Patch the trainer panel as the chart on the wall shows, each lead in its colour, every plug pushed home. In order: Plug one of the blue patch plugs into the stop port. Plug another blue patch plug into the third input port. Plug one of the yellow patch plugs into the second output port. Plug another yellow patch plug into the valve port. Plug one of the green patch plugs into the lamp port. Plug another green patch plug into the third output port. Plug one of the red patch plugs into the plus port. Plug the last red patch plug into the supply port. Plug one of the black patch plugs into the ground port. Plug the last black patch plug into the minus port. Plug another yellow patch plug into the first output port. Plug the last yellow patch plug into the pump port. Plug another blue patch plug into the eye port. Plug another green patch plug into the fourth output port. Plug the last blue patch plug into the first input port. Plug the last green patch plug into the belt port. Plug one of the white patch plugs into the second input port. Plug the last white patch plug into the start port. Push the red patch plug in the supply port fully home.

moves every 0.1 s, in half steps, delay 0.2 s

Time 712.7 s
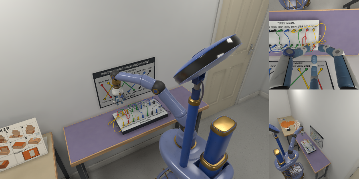C535 R455718521500600501400500510027t500479646i518511646m481511646e527662484

hold
hold
hold
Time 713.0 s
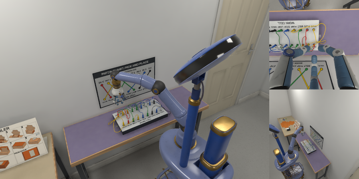C535 R455718521500600501400500510027t500479646i518511646m481511646e527662484

done
